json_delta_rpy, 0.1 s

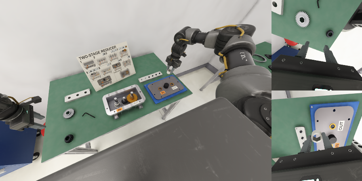R 544 -522 123, 1 0 -100, -98 -21 0, 35. L 430 379 182, 0 0 -100, -98 -22 0, 51. Base. Camera 116 -28 668, 53 -22 -82, -38 -92 0

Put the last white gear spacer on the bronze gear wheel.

{"right": {"position": {"x": -6.2, "y": 25.6, "z": 3.7}, "rotation": {"roll": -0.4, "pitch": 0.0, "yaw": -1.3}, "grip": 0.00}}
